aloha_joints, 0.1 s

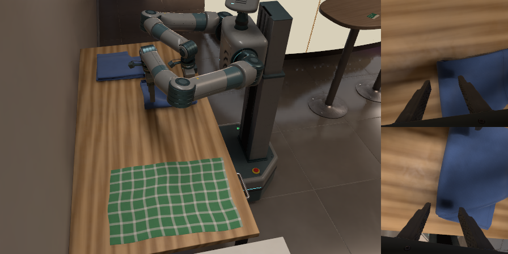R joints 101 -4 -86 117 -77 93 -60, 347 106 889, 0 -9 -100, 2 -100 9, 64. L joints 104 34 -95 114 102 -82 -100, 531 106 890, 0 -10 -100, 1 -100 10, 63. Torso joints 557. Base. Camera 604 1511 1972, -14 -72 -68, -98 19 0
[1.808, 0.600, -1.661, 1.998, 1.778, -1.437, -1.749, 0.49, 1.755, -0.071, -1.498, 2.035, -1.335, 1.623, -1.047, 0.50, 0.557, 0.000, 0.000, 0.000]

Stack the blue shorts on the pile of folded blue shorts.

[1.784, 0.609, -1.685, 2.007, 1.749, -1.399, -1.751, 0.49, 1.732, -0.091, -1.537, 2.027, -1.370, 1.615, -1.041, 0.48, 0.556, 0.000, 0.000, 0.000]
